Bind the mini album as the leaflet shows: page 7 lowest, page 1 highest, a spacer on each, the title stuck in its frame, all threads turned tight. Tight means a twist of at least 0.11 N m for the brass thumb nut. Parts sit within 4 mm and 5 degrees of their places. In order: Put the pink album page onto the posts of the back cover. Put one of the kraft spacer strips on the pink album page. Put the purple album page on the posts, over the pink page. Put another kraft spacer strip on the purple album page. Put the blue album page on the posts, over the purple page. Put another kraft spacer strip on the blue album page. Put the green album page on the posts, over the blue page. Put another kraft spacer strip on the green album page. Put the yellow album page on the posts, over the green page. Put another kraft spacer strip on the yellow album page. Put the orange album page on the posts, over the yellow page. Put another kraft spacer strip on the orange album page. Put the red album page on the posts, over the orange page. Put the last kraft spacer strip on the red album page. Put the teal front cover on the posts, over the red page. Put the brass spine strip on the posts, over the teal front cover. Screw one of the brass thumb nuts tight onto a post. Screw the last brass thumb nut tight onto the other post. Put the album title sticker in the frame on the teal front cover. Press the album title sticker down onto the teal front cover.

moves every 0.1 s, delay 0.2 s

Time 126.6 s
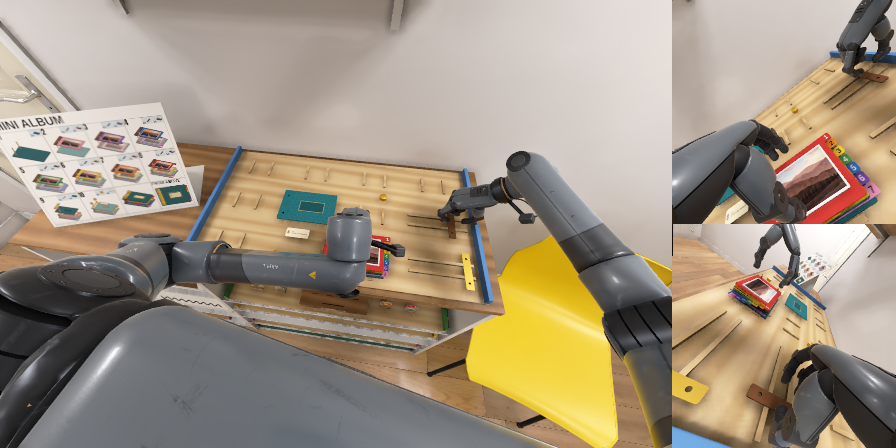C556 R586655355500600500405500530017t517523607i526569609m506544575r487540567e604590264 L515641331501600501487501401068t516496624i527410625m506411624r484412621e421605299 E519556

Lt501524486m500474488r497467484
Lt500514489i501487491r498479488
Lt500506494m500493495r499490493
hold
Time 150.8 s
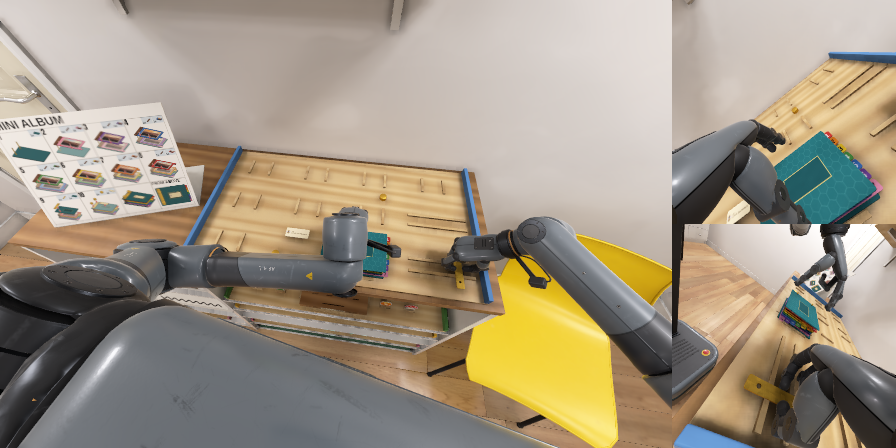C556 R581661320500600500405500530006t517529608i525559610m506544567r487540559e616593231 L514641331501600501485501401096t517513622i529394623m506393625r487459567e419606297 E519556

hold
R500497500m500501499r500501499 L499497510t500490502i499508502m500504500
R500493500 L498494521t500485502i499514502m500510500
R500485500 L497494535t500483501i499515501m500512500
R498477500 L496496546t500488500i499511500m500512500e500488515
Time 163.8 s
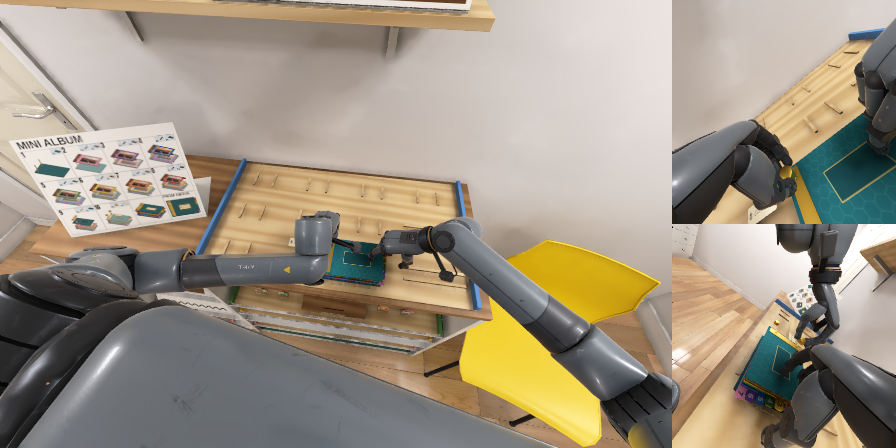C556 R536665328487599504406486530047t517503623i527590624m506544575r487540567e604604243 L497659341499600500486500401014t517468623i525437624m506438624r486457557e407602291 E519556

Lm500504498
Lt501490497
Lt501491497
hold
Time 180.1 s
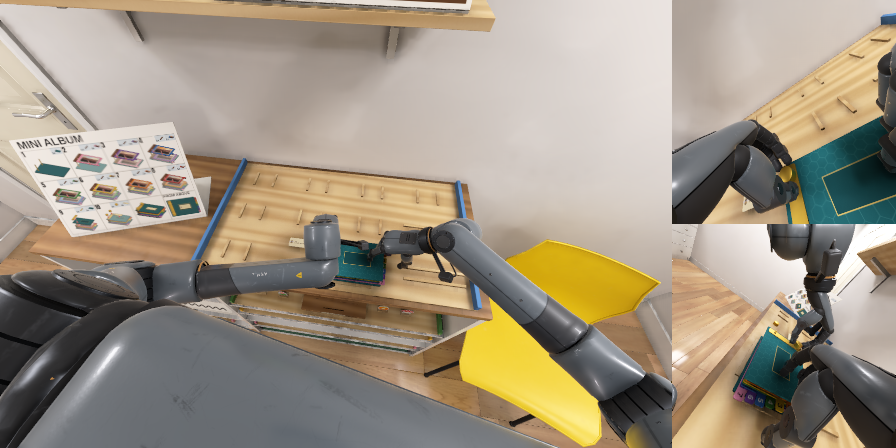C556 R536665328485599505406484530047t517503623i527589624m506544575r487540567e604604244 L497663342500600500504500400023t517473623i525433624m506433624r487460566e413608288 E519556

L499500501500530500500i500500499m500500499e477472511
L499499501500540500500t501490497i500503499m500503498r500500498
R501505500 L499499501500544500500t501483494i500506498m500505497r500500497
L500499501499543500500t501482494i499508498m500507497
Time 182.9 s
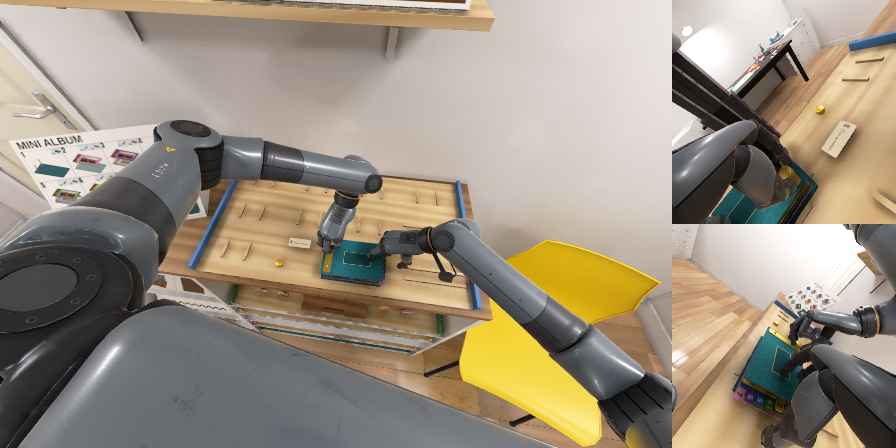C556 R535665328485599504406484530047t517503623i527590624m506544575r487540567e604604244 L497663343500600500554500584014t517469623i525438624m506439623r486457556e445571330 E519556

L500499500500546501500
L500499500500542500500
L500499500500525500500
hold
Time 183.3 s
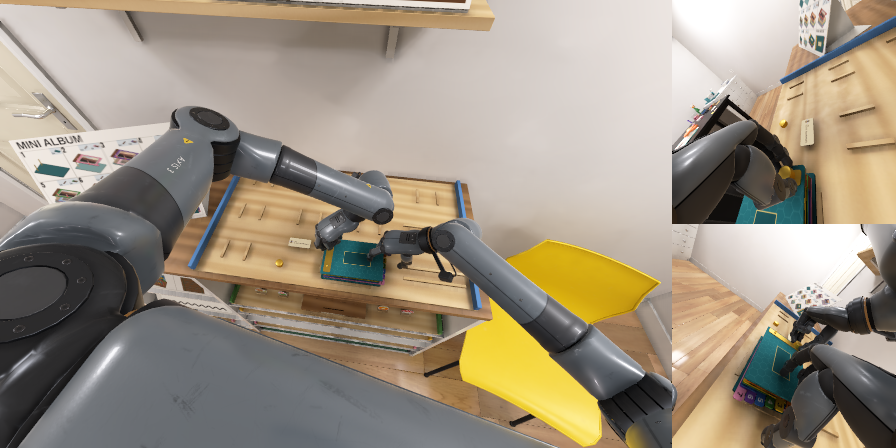C556 R535665328485599504406484530047t517503623i527590624m506544575r487540567e604604244 L497663343500600499595501531014t517469623i525438624m506439623r486457556e451567331 E519556

hold
L499499500501496500500t500491497i500503499m500503499
L499499500501489500500t500497500i500501500m500501500
L499499501500472500500t500501500i500499500m500499500
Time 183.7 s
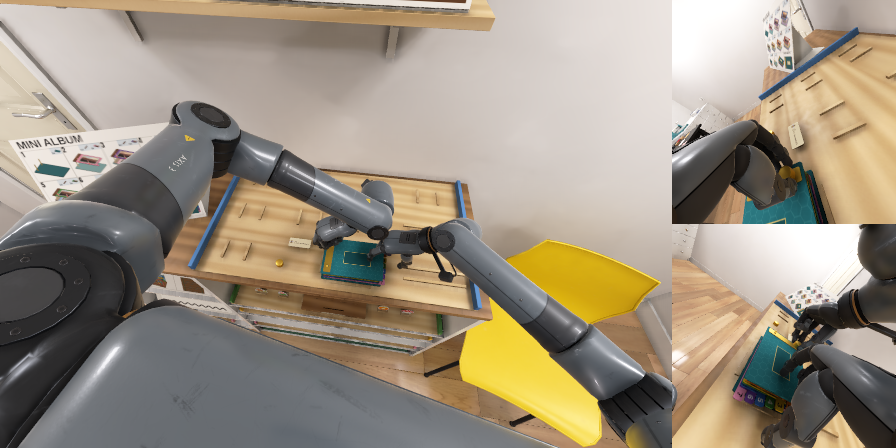C556 R535665328485599504406484530047t517503623i527590624m506544575r487540567e604604244 L498663343500600499600501509014t517469623i525438624m506439623r486457556e451566331 E519556

L499500501500455500500t501501500i500498500m500499500e496507498
L499500500500447500500t501501500i500498500m500498500
L500500500500445500500t501501500i500497500m500498500
L500499500500445500500i500499500e479504497
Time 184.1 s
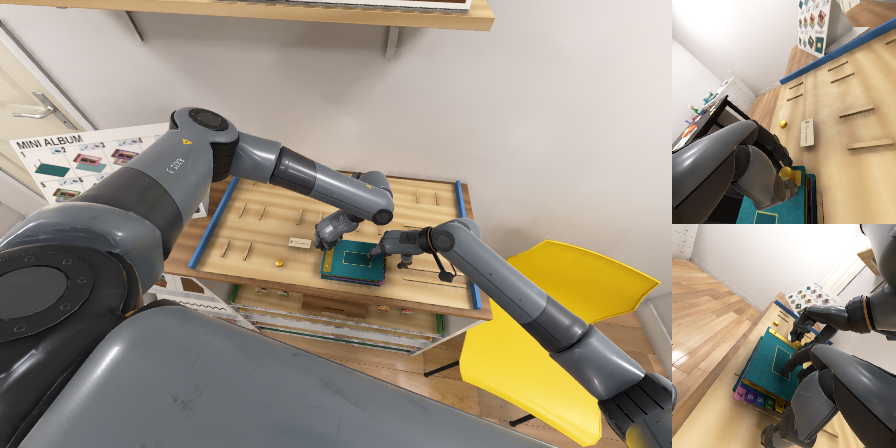C556 R535665329485599505406484530047t517503623i527590624m506544575r487540567e604604244 L497663343499600500588500547017t516471624i525437624m506437624r486457556e450568331 E519556

L499500500500445499500
L499500500500445499500
L499500500500445499500t500501500r500500501e462497492
Ri499495501 L500500500500445499500
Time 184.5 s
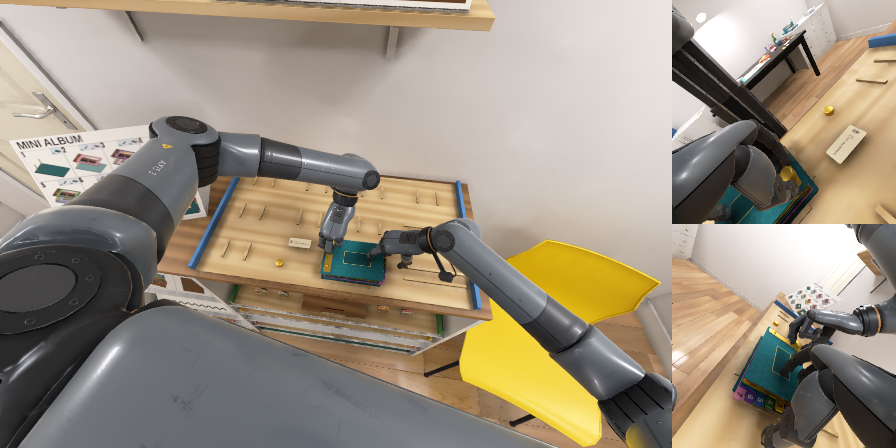C556 R535665328485599505406484530047t517503623i527590624m506544575r487540567e604604244 L497663342499600501526500597020t517472624i525435624m506435624r486457556e441571329 E519556

L500500501500445499500
L500500500500445499500i500499500m500499500r500502504e458489484
L500500500500446499500i500498501m500498501r500501505
L500501500500454499500r500501505
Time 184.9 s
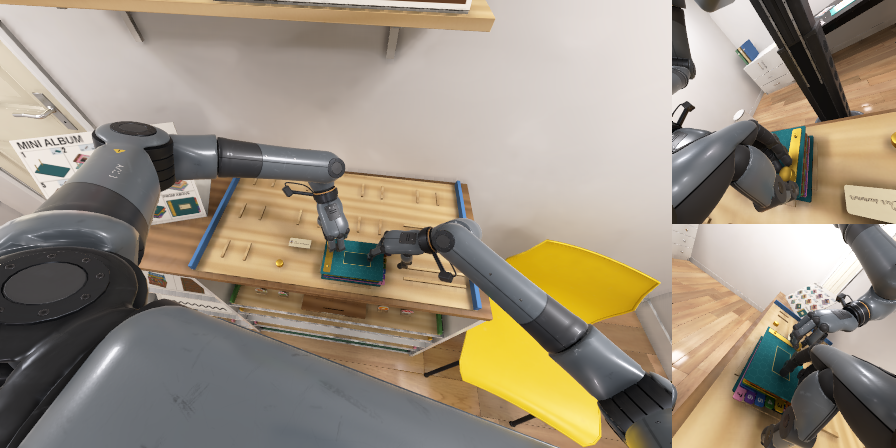C556 R535665328485599505406484530047t517503623i527589625m506544575r487540567e604604244 L497663342499600500446499584021t517473624i525435624m506435624r486457557e424569325 E519556

L500501500501462499500r500501506e481481492
L500501500501466499500m500499500
L501500500501470499500
Ri499496500 L502500499500474499500r500500502
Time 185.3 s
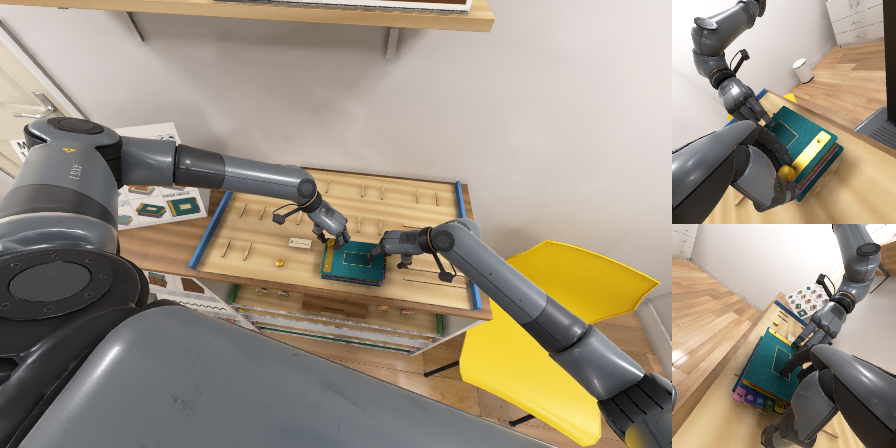C556 R536665329485599505406484530047t517503623i527589625m506544575r487540567e604604244 L497663343498600500405498530023t517473624i525433625m506434625r487459563e412563320 E519556

L502499498500476498500r500500501e480520480
L501500498500474499500
Ri499495499 L500501499501469499500
L501500500502464499500
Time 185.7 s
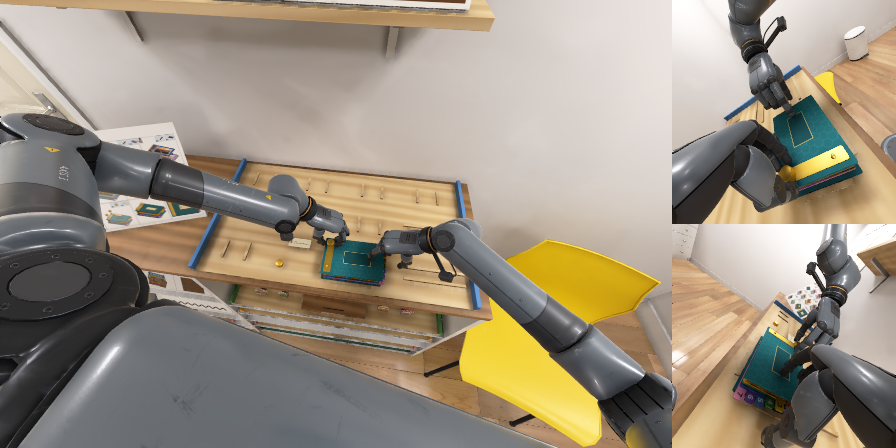C556 R535665328485599505406484530047t517503623i527590625m506544575r487540567e604604244 L497663342499600499401499489023t517473624i525433625m506433625r487460567e406563315 E519556

L502500500501459500500e491552461
L502500501501455500500
L501500501502451500500
Ri499496501 L501500501502447500500e523551474
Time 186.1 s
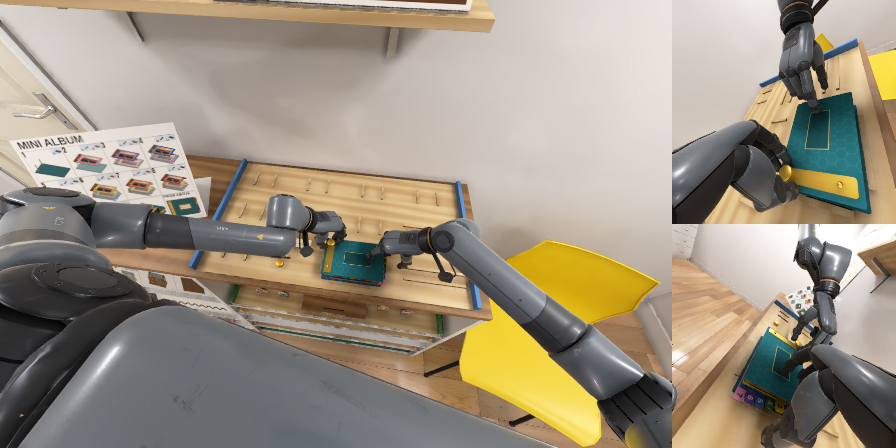C556 R536666328485599505406484530046t517503623i527589624m506544575r487540567e604605244 L497663342499600498420498440023t517473624i525433625m506433625r487460567e399582300 E519556

L502500501502445500500
L502500500501456501500
L501500499501477501500
L501500500
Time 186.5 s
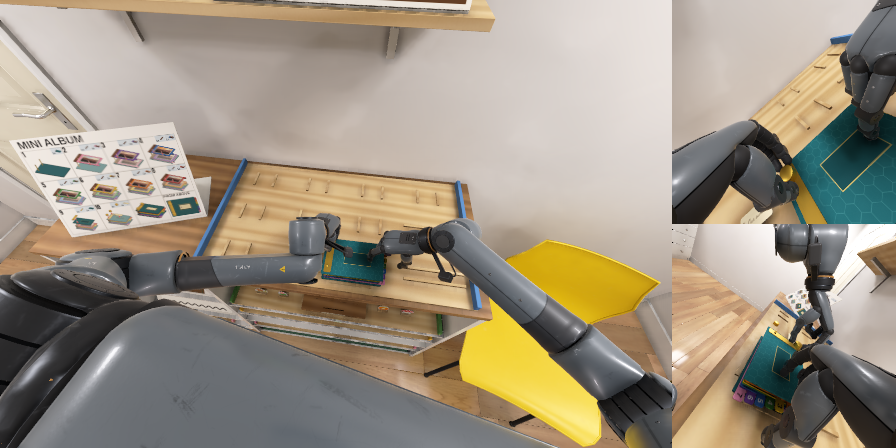C556 R536665329485599505406484530047t517503623i527589624m506544575r487540567e604604244 L497663342500600499484499401023t517473624i525433625m506433625r487460567e408604289 E519556

hold
hold
R501506499
Ri500497501 L501500501
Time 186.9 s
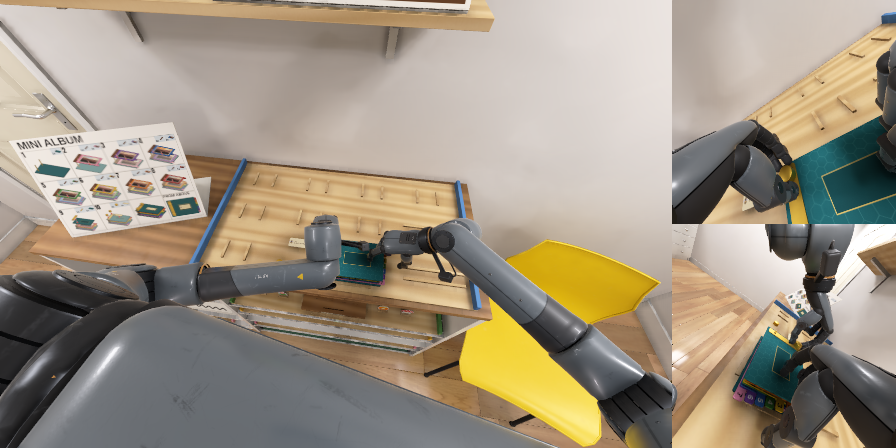C556 R535665329485599505406484530047t517503623i527589624m506544575r487540567e604604244 L497663342500600500505500400023t517473624i525433625m506433625r487460567e413609287 E519556

R502505499 L501500501
L501500502
hold
hold
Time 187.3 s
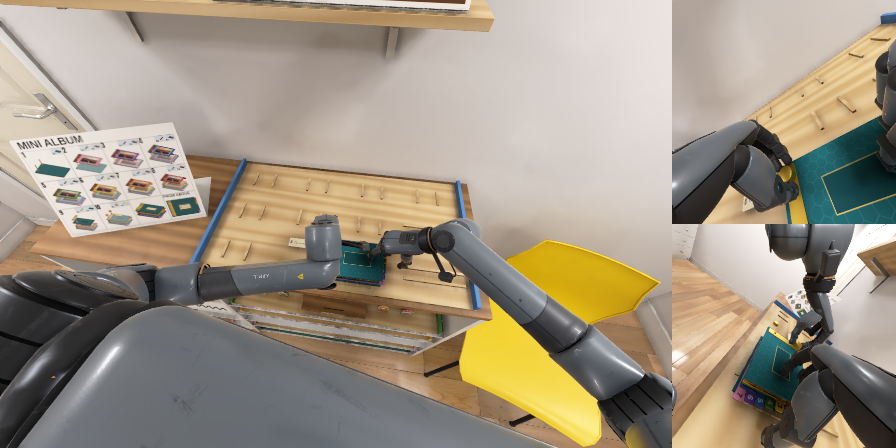C556 R536665329485599505406484530047t517503623i527589625m506544575r487540567e604604244 L497663342499600500504500400023t517473624i525433625m506433625r487460567e413609287 E519556

hold
L500501500500502500500t500494500i499506500m500505500
L500501500500505500500
L500500501499511500500m500505500
L500500501499518500500t500497499i500501499m500500499e484484508
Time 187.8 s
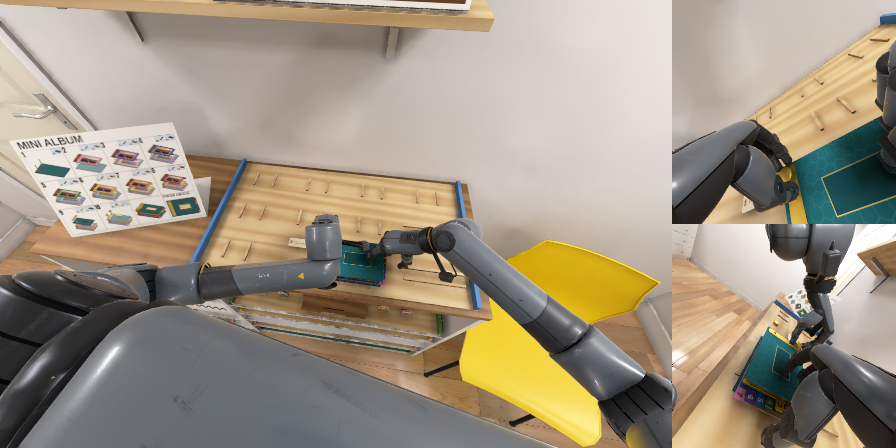C556 R536665328485599505406484530047t517503623i527589625m506544575r487540567e604604244 L498663342499600500503500400022t517472624i525434625m506434625r487460567e413609287 E519556

L500500501500530500500t500493498i500502499m500501499r500500498
L499500501500540500500t500494498r500500497
L498499502500543500500t500493498i500502499m500502499e475459517
L498499502500542499500t500490497i500504499m500503499r500500497
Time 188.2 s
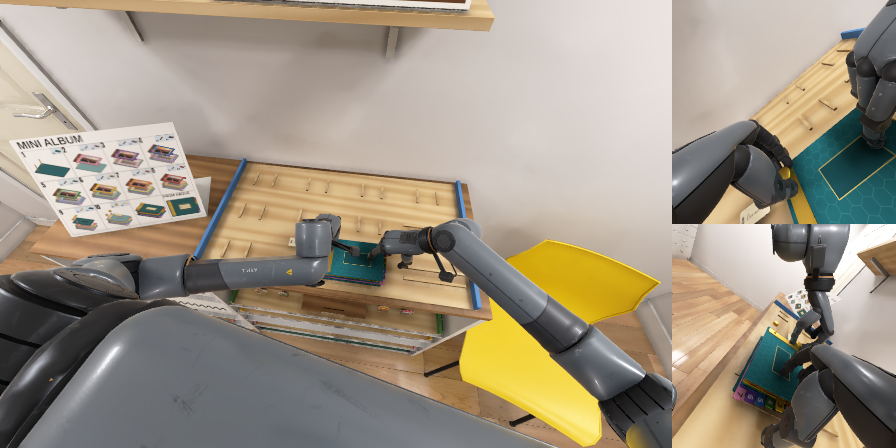C556 R536665329485599505406484530047t517503623i527590625m506544575r487540567e604604244 L498663342499600500475500403016t517470624i525438625m506437624r487460566e407602290 E519556

Ri500496500 L499500502499540499500m500504498r500500497
L500500502499537500500t499489496i500505498
L500499503499534500500m500504498r500500497
L500499503499532499500
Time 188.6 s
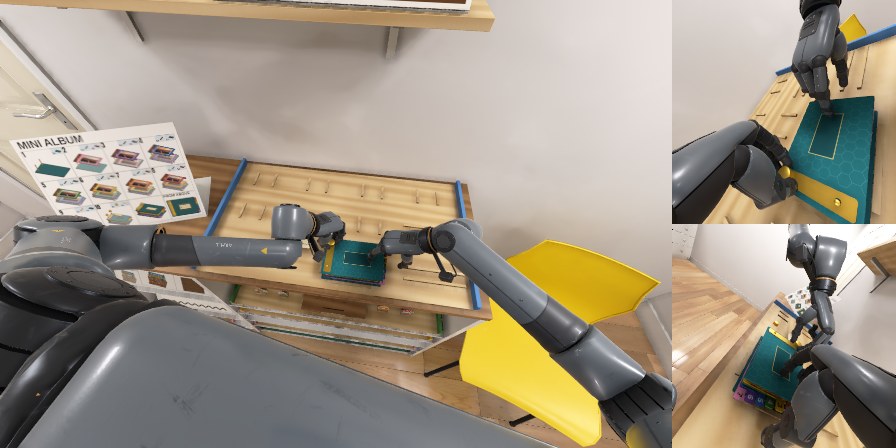C556 R536665329485599505406484530047t517503623i527589625m506544575r487540567e604604244 L498663342499600500423499436014t518468623i525438624m506437624r487460562e399586298 E519556

Ri500497500 L500499503500529499500t500487496i500505498m500505498r500500497
L500499503500527500500t501484495i499507498m500506498r500499498
L499499504500526500500t501483495r500499498
L499499504500526500500i499508498m500507498
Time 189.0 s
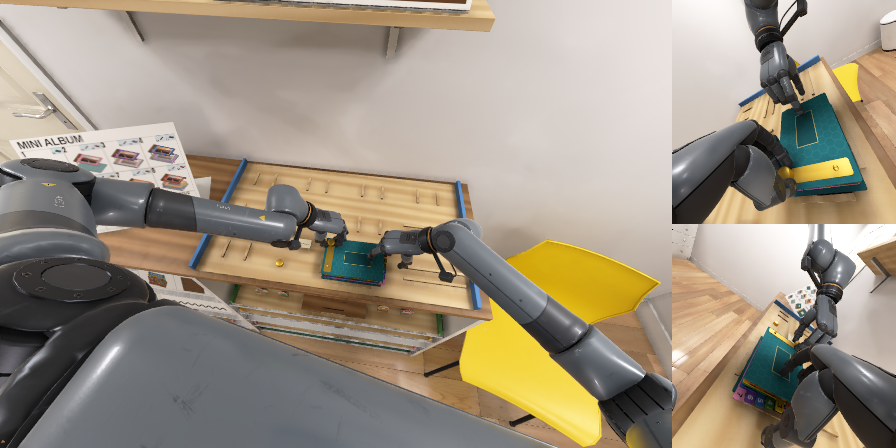C556 R536665329485599505406484530047t517503623i527589624m506544575r487540567e604604244 L498664342500600500402499479013t517469623i525439624m506438623r487460559e402570310 E519556

L500499503500527501500r500499499
L501499503500530501500t500486495
R500505499 L501498503499537500500t500487496i499508498m500507497r500499499
L501498502499543500500t499488496i500507498m500506498r500499499
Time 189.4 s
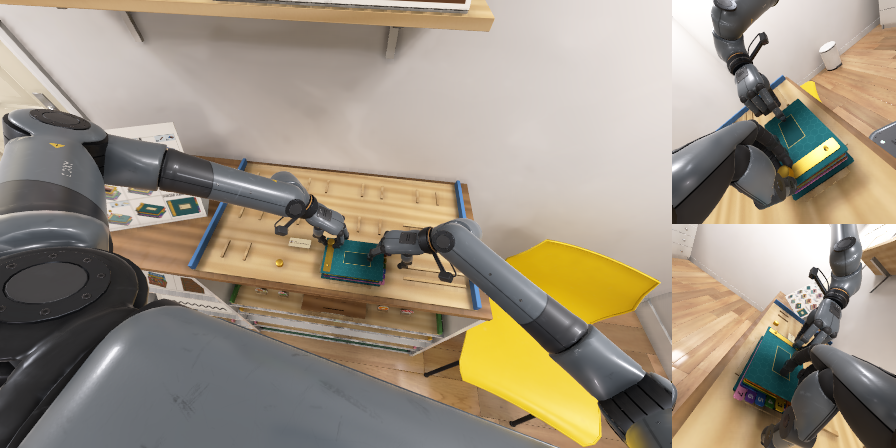C556 R536665329485599505406484530047t517503623i528590624m506544575r487540567e604604244 L497663342499600501402499518012t518467623i525439624m506437624r487459557e410561319 E519556

L502499502499546500500t499489497m500505498
L502499502499547500500t499490497i500506498e536512515
L503499501500547500500i500505498
L503499501500547501500t500490497m500504498
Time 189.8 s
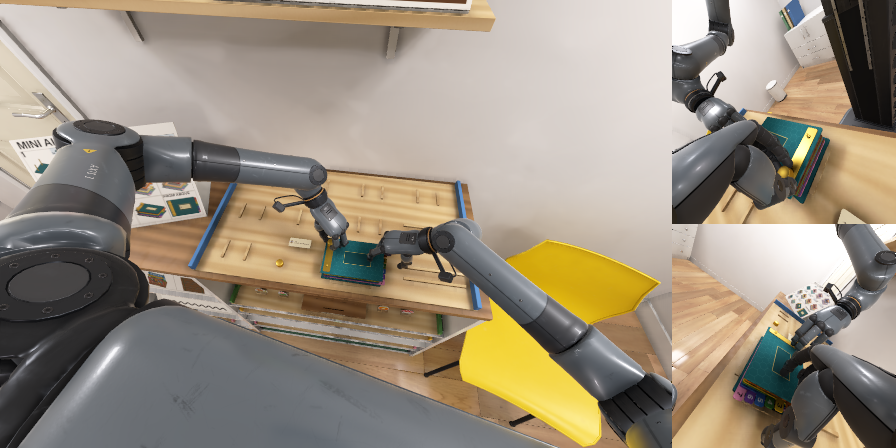C556 R536665328485599505406484530047t517503623i527589624m506544575r487540567e604604243 L497663342500600500429500570013t517468623i525439624m506437624r486457556e419568323 E519556

L503499501500546501500t500490497i500504499e538504511
L502499501500546501500
L502498500500547500500t500489497i500505499m500505498
L502499500499547501500e528498504
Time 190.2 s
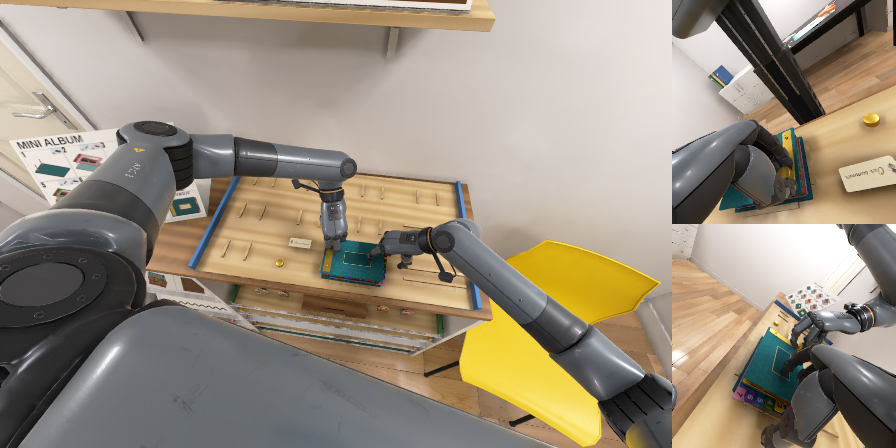C556 R536665328485599505406484530047t517503623i527589624m506544575r487540567e604604243 L497663343500600500490500600013t517468623i525439624m506437624r486457556e435571328 E519556

L502499499500546501500
L502499499500546501500
Ri499496501 L502499499500547501500e517492503
L502499499500547500500t499490497m500504498
